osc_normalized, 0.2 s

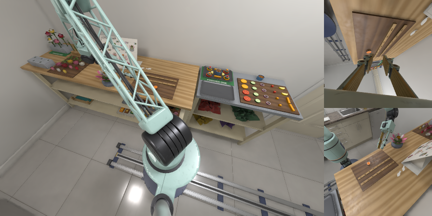R 478 -543 150, -74 -39 -55, 21 -91 36, 39. Base. Camera 3 141 745, 18 -55 -81, -95 -31 0

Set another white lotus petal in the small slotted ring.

[-0.228, -0.085, -0.201, 0.277, 0.291, 0.215, 0.55, 0.000, 0.000, 0.000]
